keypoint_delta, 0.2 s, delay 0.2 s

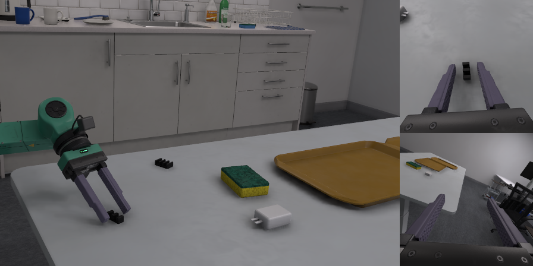R -261 172 177, 85 7 52, 51 -31 -80, 80. L -135 407 773, 61 61 -50, -64 0 -77, 40. Camera 426, 2 30 95, 100 -6 0

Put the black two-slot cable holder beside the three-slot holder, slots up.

R500500500 L500500500526500530475501469
